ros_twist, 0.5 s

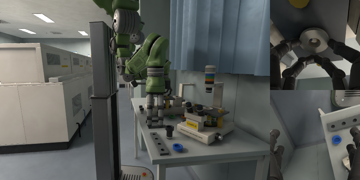R 232 -446 1006, 0 0 -100, 0 100 0, 126, tips 18 -74 147, 18 74 147, -18 74 147, -18 -74 147. L 308 233 958, 1 31 -95, -100 2 0, 46, tips 18 30 146, 18 -33 146, -18 -6 146, -18 3 146. Base. Camera 231 -964 1195, -14 98 -17, 99 14 -2

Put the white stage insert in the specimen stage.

right_twist: {linear: {x: -0.001, y: 0.000, z: 0.000}, angular: {x: 0.00, y: 0.00, z: 0.00}}
right_gripper: {position: 0.126}
right_thumb: {thumb_x: 0.000, thumb_y: 0.000, thumb_z: 0.000}
right_index: {index_x: 0.000, index_y: 0.000, index_z: 0.000}
right_middle: {middle_x: 0.000, middle_y: 0.000, middle_z: 0.000}
right_ring: {ring_x: 0.000, ring_y: 0.000, ring_z: 0.000}
left_twist: {linear: {x: -0.002, y: 0.000, z: -0.005}, angular: {x: 0.00, y: 0.00, z: 0.00}}
left_gripper: {position: 0.031}
left_thumb: {thumb_x: 0.000, thumb_y: 0.000, thumb_z: 0.000}
left_index: {index_x: 0.000, index_y: 0.000, index_z: 0.000}
left_middle: {middle_x: 0.000, middle_y: 0.000, middle_z: 0.000}
left_ring: {ring_x: 0.000, ring_y: 0.000, ring_z: 0.000}
cmd_vel: {linear: {x: 0.000, y: 0.000}, angular: {z: 0.000}}
